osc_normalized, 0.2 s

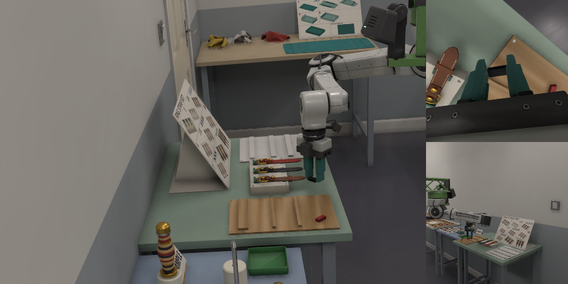R 665 185 62, 0 0 -100, -85 53 0, 30. Base. Camera 490 1775 805, 27 -89 -36, -96 -26 -9

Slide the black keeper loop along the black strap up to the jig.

[0.064, -0.291, -0.007, 0.011, -0.005, -0.478, 0.47, 0.000, 0.000, 0.000]
